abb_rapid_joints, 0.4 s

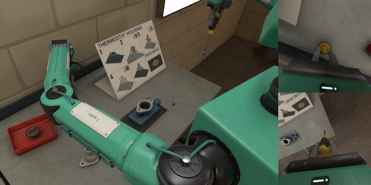R joints 118 62 -91 97 107 -111 -141, 539 -396 363, 0 0 -100, -1 -100 0, 33. L joints 83 20 -83 42 -97 87 -129, 806 254 61, 0 0 -100, -50 87 0, 30. Torso joints 597. Base. Camera -11 444 738, 58 -46 -67, -57 -82 6
T_ROB_R: MoveAbsJ [118.0,61.7,-91.1,97.1,106.8,-111.4,-140.7], vmax, fine, tool0;
T_ROB_R: g_MoveTo 33.2;
T_ROB_L: MoveAbsJ [82.7,20.5,-83.4,41.8,-97.4,87.2,-129.0], vmax, fine, tool0;
T_ROB_L: g_MoveTo 30.2;
Set_torso [596.6];
Set_base [0.0,0.0,0.0];

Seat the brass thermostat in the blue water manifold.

T_ROB_R: g_MoveTo 23.2;
T_ROB_L: MoveAbsJ [81.7,20.3,-83.6,41.4,-97.7,85.9,-129.2], vmax, fine, tool0;
